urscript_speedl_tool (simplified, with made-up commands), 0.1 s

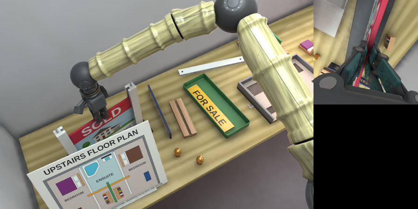R -269 915 610, 0 100 0, -62 0 79, 7. Base. Camera 1144, -5 81 58, 100 6 0

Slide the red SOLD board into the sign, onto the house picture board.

speedl(in_tool([-0.007, -0.002, 0.002, -0.01, -0.02, -0.03]), a=5)
rq_move(147)
set_base([0.000, 0.000, 0.00])
